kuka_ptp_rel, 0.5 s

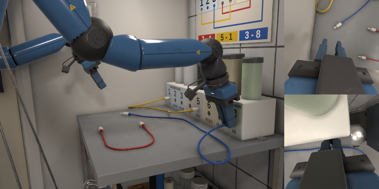R joints -3 27 63 -1 -70 3, 668 -188 53, 33 0 -94, 0 -100 0, 13. L joints 4 -28 136 0 -80 -4, 364 237 140, 48 3 -88, 2 -100 -3, 26. Torso joints 747. Camera 198 -763 277, 32 93 -18, 94 -33 -4

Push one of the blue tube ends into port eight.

R: PTP_REL {A1 0.02, A2 0.21, A3 -0.36, A4 0.04, A5 -0.03, A6 -0.01}
R: GRIP(26.2)
L: PTP_REL {A1 -0.03, A2 0.05, A3 -0.04, A4 -0.02, A5 -0.02, A6 0.02}
